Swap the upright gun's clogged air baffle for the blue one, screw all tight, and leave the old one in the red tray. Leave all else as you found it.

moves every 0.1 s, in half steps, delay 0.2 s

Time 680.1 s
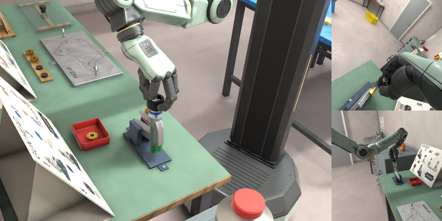C537 R500640446500600500574500433036t520526648i531580650m509582649r486551567e537603516

R500504500
R500504500
R500504500
R500504500
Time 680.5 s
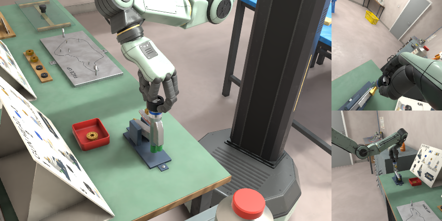C537 R500641446500600500574500433036t520526648i531580650m509582649r486551567e538603516

R500504500
hold
R500504500
hold
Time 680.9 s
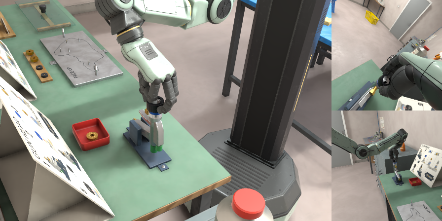C537 R500642446500600500574499433036t520526648i531580650m509582649r486551567e538603516

hold
R501500499
R500500500
hold
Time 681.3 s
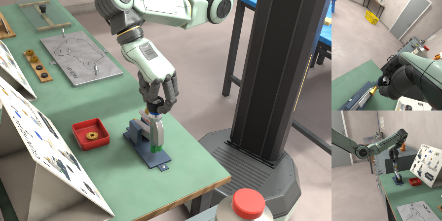C537 R500642446500600500574499433036t520526648i531580650m509582649r486551567e538603516

R499498501
R497500503
R499502501
hold
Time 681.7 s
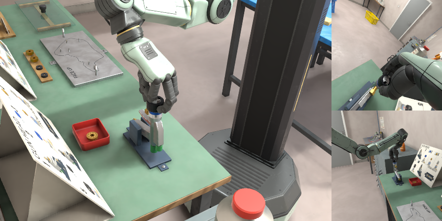C537 R500641446500600500574499433036t520526648i531580650m509582649r486551567e538603516

R500504500
R501504499
hold
R501502501
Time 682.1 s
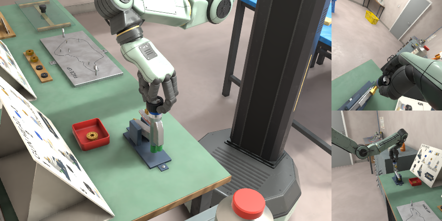C537 R500642446500600500574499433036t520526648i531580650m509582649r486551567e537603516

R503500503
R506500500
R503500497
R500496497
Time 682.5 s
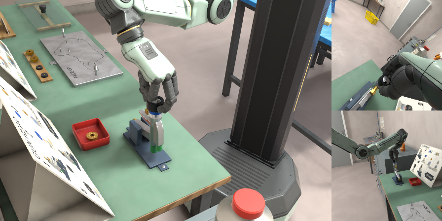C537 R500642446500600500574499433036t520526648i531580650m509582649r486551567e538603517

hold
R500500500
R499504501
R500506500
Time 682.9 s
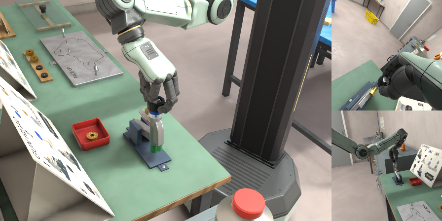C537 R500641446500600500574500433036t520526648i531580650m509582649r486551567e538603516

R500504500
R501504501
R501504501
R500504500
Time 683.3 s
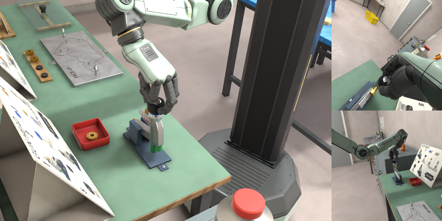C537 R500643446500600500574500433036t520526648i531580650m509582649r486551567e538604517

R500504500
R500504500
R500504500
R500504500
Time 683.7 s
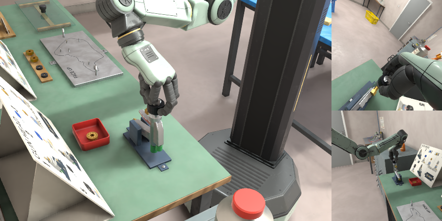C537 R500644446500600500574500433036t520526648i531580650m509582649r486551567e538604517

R500504500
R500504500
R500504500
R500504500
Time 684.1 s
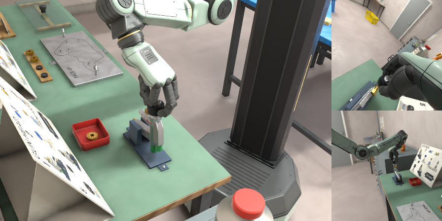C537 R500645446500600500574500433036t520526648i531580650m509582649r486551567e538604517

R500504500
R500504500
R500506500
R500506500
R500508500503500500500
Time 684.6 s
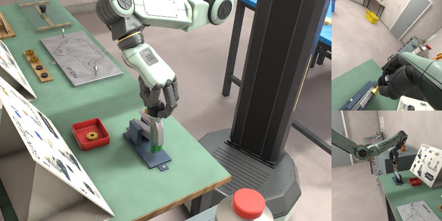C537 R500645446500600500574500433036t520527648i531580650m509582649r486551567e538604517

hold
R500506500
R500504500
hold
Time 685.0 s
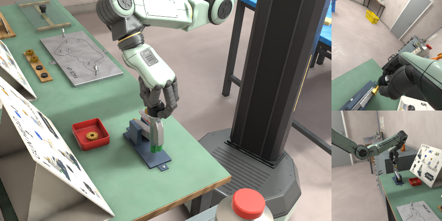C537 R500645446500600501574500433036t520526648i531580650m509582649r486551567e538604517

R500500500
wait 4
R500500500500522500500
R499502499500548500500
R500502500500566500500
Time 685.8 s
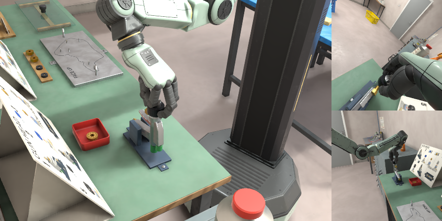C537 R500645446500600501573500431036t520526648i531580650m509582649r486551567e538604517

R500502500500578500500t501519496
R500502500499584501500
R500502500499582501500
R500502500500580500500
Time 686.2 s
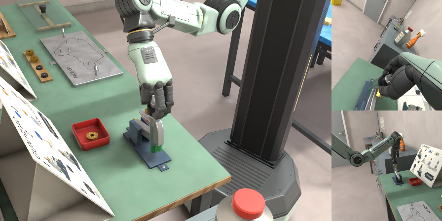C537 R500645446501600501528501404036t520526648i531580650m509582649r486551567e547614524

R500502500501578501500
R500502500501576501500
R500502500500576500500
R500502500501574501500
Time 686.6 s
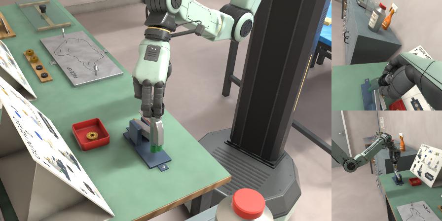C537 R500645446501600500468501405036t519527648i531580650m509582649r486551567e559623530

R500502500501574501500
R501502501501574501500t504519496m499494498
R501502501501574501500
R501502501501576501500
